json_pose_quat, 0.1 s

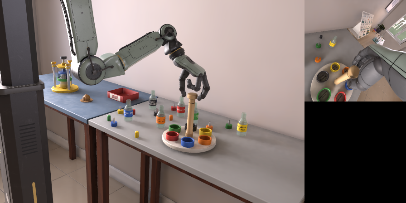R 525 -109 210, -1 0 -100, 51 -86 -1, 49, tips 19 22 149, 31 90 150, 8 90 150, -13 49 79. Base. Camera -277 -937 561, 56 77 -32, 82 -58 4
{"arm": {"position": [0.525, -0.109, 0.210], "rotation": [0.002, -0.965, -0.263, 0.004], "gripper": 0.049, "thumb": [0.019, 0.022, 0.149], "index": [0.031, 0.090, 0.150], "middle": [0.008, 0.090, 0.150], "ring": [-0.013, 0.049, 0.079]}, "base": [0.000, 0.000, 0.000]}

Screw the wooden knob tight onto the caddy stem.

{"arm": {"position": [0.526, -0.109, 0.210], "rotation": [0.001, -0.913, -0.407, -0.002], "gripper": 0.050, "index": [0.030, 0.090, 0.150], "ring": [-0.013, 0.048, 0.079]}}
